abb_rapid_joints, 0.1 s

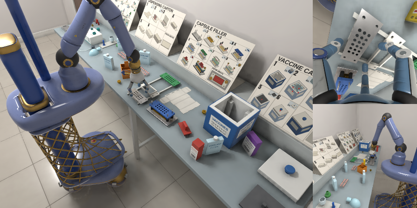R joints 18 30 -12 132 33 16 -61, 379 -165 56, 10 0 -99, 99 2 10, 83, tips 0 -62 147, 37 22 147, -37 22 147. Torso joints 562. Base. Camera -156 -1031 906, 44 57 -69, 79 -61 0
MoveAbsJ [18.4,29.6,-12.2,131.8,32.9,16.2,-61.2], vmax, fine, tool0;
g_MoveTo 83.5;
Set_thumb [0.0,-62.4,147.0];
Set_index [37.3,22.3,147.1];
Set_middle [-37.2,22.2,147.1];
Set_torso [562.4];
Set_base [0.0,0.0,0.0];

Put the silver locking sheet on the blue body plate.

MoveAbsJ [19.4,30.2,-11.2,131.9,33.4,15.4,-62.0], vmax, fine, tool0;
g_MoveTo 83.1;
Set_thumb [0.0,-62.1,146.2];
Set_index [37.8,22.5,147.0];
Set_middle [-37.8,22.5,147.1];
Set_base [0.0,0.1,0.0];
